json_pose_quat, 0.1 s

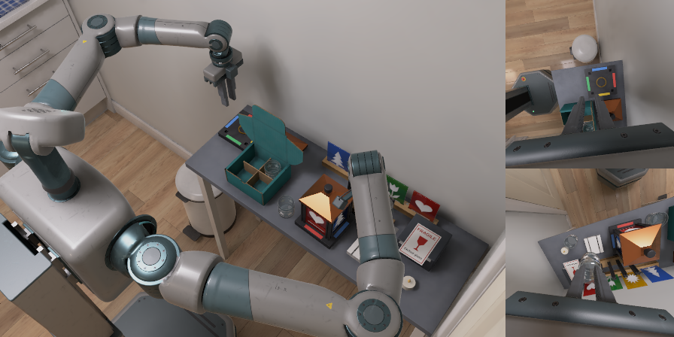R 568 -471 256, 19 -9 -98, 43 90 0, 21. L 669 139 231, 0 0 -100, 100 0 0, 24. Base. Camera -80 -713 1405, 40 42 -81, 64 -76 -7
{"right": {"position": [0.568, -0.471, 0.256], "rotation": [0.104, 0.221, 0.969, -0.024], "gripper": 0.021}, "left": {"position": [0.669, 0.139, 0.231], "rotation": [0.001, -0.708, -0.707, 0.000], "gripper": 0.024}, "base": [0.000, 0.000, 0.000]}

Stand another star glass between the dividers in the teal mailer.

{"right": {"position": [0.565, -0.401, 0.268], "rotation": [0.105, 0.158, 0.982, -0.017], "gripper": 0.025}}
